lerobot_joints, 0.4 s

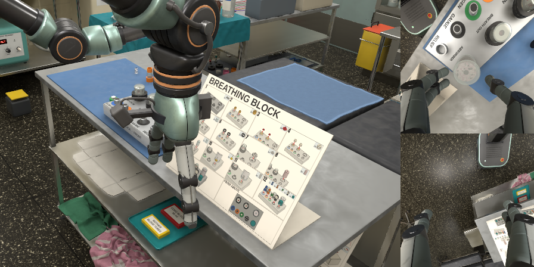R joints -14 129 120 118 -59 -63, 410 -385 364, 0 0 -100, 0 100 0, 126, tips 0 -75 146, 12 74 147, -12 74 147. L joints 45 9 57 6 -102 -125, 631 319 157, 0 0 -100, 50 87 0, 66, tips 0 42 146, 12 -41 147, -12 -41 146. Torso joints 861. Base. Camera 259 -850 736, 32 80 -51, 94 -34 6
{"right_j1.pos": -13.6, "right_j2.pos": 128.7, "right_j3.pos": 120.2, "right_j4.pos": 118.2, "right_j5.pos": -59.4, "right_j6.pos": -62.8, "right_grip.pos": 100, "right_thumb_x.pos": 0.0, "right_thumb_y.pos": -74.9, "right_thumb_z.pos": 145.6, "right_index_x.pos": 11.5, "right_index_y.pos": 73.6, "right_index_z.pos": 146.7, "right_middle_x.pos": -11.5, "right_middle_y.pos": 73.6, "right_middle_z.pos": 146.7, "left_j1.pos": 44.6, "left_j2.pos": 9.0, "left_j3.pos": 57.3, "left_j4.pos": 6.4, "left_j5.pos": -101.8, "left_j6.pos": -124.8, "left_grip.pos": 52, "left_thumb_x.pos": 0.0, "left_thumb_y.pos": 41.9, "left_thumb_z.pos": 145.6, "left_index_x.pos": 11.5, "left_index_y.pos": -41.2, "left_index_z.pos": 146.5, "left_middle_x.pos": -11.5, "left_middle_y.pos": -40.7, "left_middle_z.pos": 146.3, "t1.pos": 861.0, "forward.pos": 0.0, "left.pos": 0.0, "turn_left.pos": 0.0}

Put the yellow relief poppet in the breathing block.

{"right_j1.pos": -13.6, "right_j2.pos": 128.7, "right_j3.pos": 120.2, "right_j4.pos": 118.2, "right_j5.pos": -59.4, "right_j6.pos": -62.9, "right_grip.pos": 100, "right_thumb_x.pos": 0.0, "right_thumb_y.pos": -74.9, "right_thumb_z.pos": 145.6, "right_index_x.pos": 11.5, "right_index_y.pos": 73.6, "right_index_z.pos": 146.8, "right_middle_x.pos": -11.5, "right_middle_y.pos": 73.6, "right_middle_z.pos": 146.8, "left_j1.pos": 44.7, "left_j2.pos": 9.1, "left_j3.pos": 57.8, "left_j4.pos": 6.5, "left_j5.pos": -102.6, "left_j6.pos": -124.7, "left_grip.pos": 52, "left_thumb_x.pos": 0.0, "left_thumb_y.pos": 41.9, "left_thumb_z.pos": 145.1, "left_index_x.pos": 11.5, "left_index_y.pos": -41.4, "left_index_z.pos": 146.5, "left_middle_x.pos": -11.5, "left_middle_y.pos": -41.7, "left_middle_z.pos": 146.3, "t1.pos": 861.0, "forward.pos": 0.1, "left.pos": -0.1, "turn_left.pos": 0.0}
